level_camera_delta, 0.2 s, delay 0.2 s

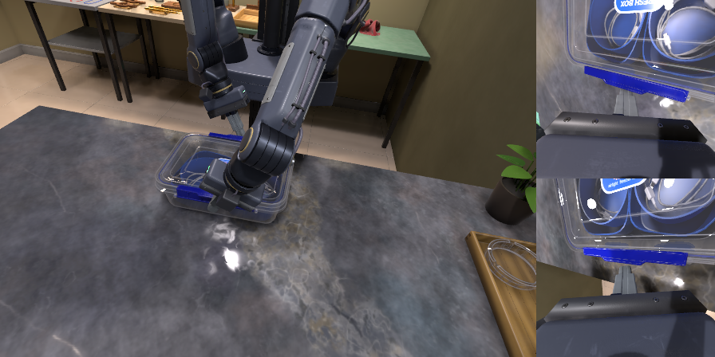R -37 471 704, 44 87 -23, -88 46 7, 0. L -75 472 429, -43 87 23, 88 46 -8, 0. Base. Camera 560, 6 67 74, 100 -8 0

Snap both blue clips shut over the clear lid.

R497496485 L503496516500500500500 B500500500
